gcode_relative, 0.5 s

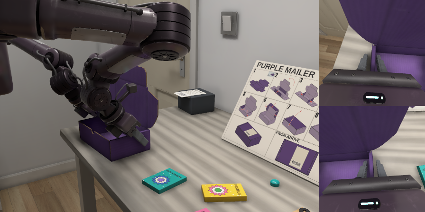R 467 -103 881, 64 -5 -77, -8 -100 0, 26. L 483 111 883, 64 -6 -76, -10 -100 0, 26. Base. Camera -92 -834 1269, 63 72 -30, 75 -66 -2

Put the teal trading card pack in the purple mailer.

T1 G91 G1 X-12.1 Y1.8 Z20.7 A0.0 B0.3 C0.0 S25.7
T2 G91 G1 X-9.9 Y-0.5 Z19.2 A-0.1 B0.2 C0.0 S25.9
